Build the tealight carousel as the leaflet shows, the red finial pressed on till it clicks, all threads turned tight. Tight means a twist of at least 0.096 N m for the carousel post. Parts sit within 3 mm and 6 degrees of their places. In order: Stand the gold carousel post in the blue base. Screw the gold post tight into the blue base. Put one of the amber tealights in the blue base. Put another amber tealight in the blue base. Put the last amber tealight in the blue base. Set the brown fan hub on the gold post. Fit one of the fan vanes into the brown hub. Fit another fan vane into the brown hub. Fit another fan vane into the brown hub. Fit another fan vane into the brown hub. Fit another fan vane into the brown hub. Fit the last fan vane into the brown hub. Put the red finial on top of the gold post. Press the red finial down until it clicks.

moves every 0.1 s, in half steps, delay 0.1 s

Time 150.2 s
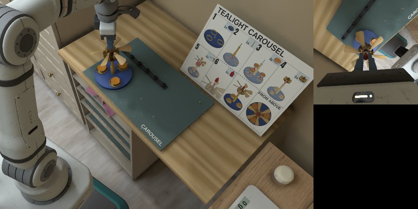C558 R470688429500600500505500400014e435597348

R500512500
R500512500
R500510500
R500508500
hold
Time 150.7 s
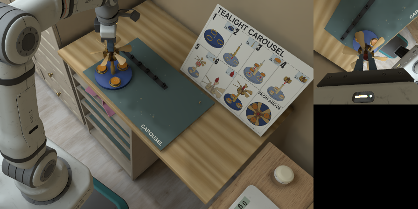C558 R470691429500600500505500400014e435597349

R500500500
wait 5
R500500500500500500510
R500500500500500500507
hold
hold
R500496500
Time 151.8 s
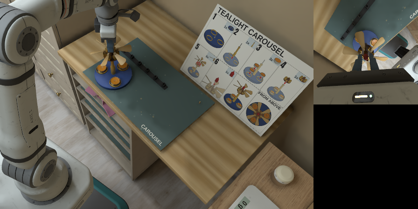C558 R470691429500600500505500400021e435597349

R500482500
R501472501
R498470504
R498476507
hold
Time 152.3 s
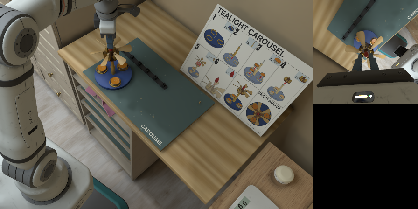C558 R470685430500600500505500400021e435597348

hold
R500500500
hold
R500498500500500500479
hold
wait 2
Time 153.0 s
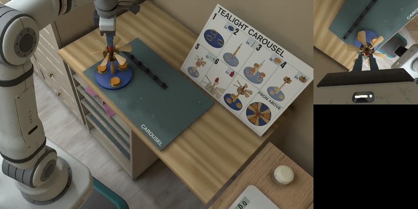C558 R470685430500600500505500400015e435597348

hold
hold
R500502500
R500508500
R500512500
